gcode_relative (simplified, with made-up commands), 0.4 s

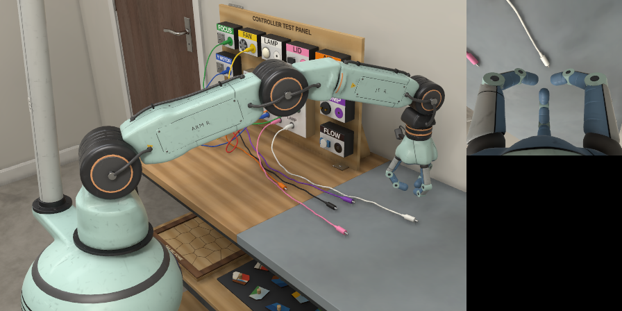R 630 -265 91, 0 1 -100, 57 -82 -1, 22, tips 0 -19 133, 17 10 133, -16 9 133. Base. Camera -422 -962 828, 53 72 -45, 78 -62 -7

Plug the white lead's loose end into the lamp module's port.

G91 G1 X-1.9 Y19.3 Z-63.0 A-0.1 B-0.4 C-0.1 S22.2
